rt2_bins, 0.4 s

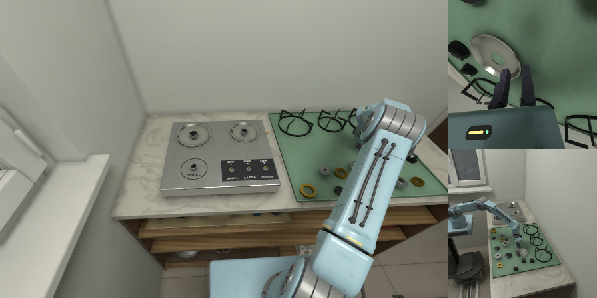R 606 -463 899, 8 -33 -94, -25 91 -34, 20. Base. Camera 20 180 1542, 68 -4 -73, -5 -100 0

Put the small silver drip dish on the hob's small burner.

0 129 122 116 128 128 128 184 128 128 128
